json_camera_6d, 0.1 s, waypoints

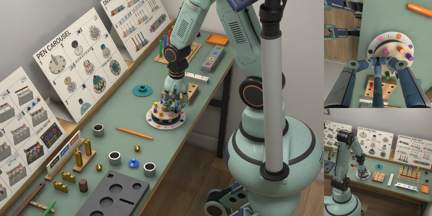R 54 -2 1830, 0 79 61, -78 -39 50, 7, tips 0 -12 146, 10 6 146, -9 5 146. Base. Camera 1187, 0 -79 -61
{"arm": {"position": [0.054, -0.002, 1.830], "rotation": [-0.632, 0.477, -0.611, -0.775, -0.387, 0.499], "gripper": 0.007, "thumb": [0.000, -0.012, 0.146], "index": [0.010, 0.006, 0.146], "middle": [-0.009, 0.005, 0.146]}, "base": [0.000, 0.000, 0.000]}

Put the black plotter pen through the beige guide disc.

{"arm": {"position": [0.054, 0.002, 1.833], "rotation": [-0.631, 0.478, -0.611, -0.776, -0.387, 0.498], "gripper": 0.000, "thumb": [0.000, -0.004, 0.142], "index": [0.001, 0.000, 0.141], "middle": [0.000, 0.000, 0.141]}, "base": [0.000, 0.000, 0.000]}
